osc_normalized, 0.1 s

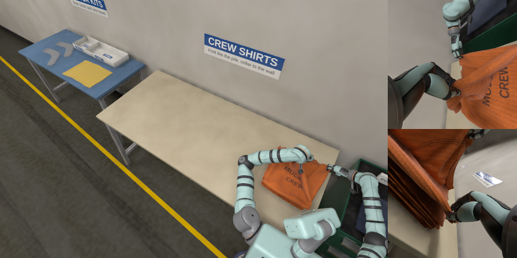R 708 -40 107, 32 30 -90, 9 93 34, 2, tips 12 40 104, 16 56 105, 2 53 106. L 569 130 248, 21 23 -95, -74 68 0, 0, tips 11 -29 105, 18 -40 105, 3 -42 106. Base. Camera -272 210 1317, 50 39 -77, 58 -81 -3

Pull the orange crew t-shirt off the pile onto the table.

[-0.003, -0.006, 0.031, -0.025, 0.004, -0.039, 1.00, 0.000, 0.000, 0.000, 0.000, 0.000, 0.000, 0.000, 0.000, 0.000, 0.000, 0.000, 0.000, 0.000, 0.000, 0.000, 0.99, 0.000, 0.000, 0.000, 0.000, 0.000, 0.000, 0.000, 0.000, 0.000, 0.000, 0.000, 0.000]
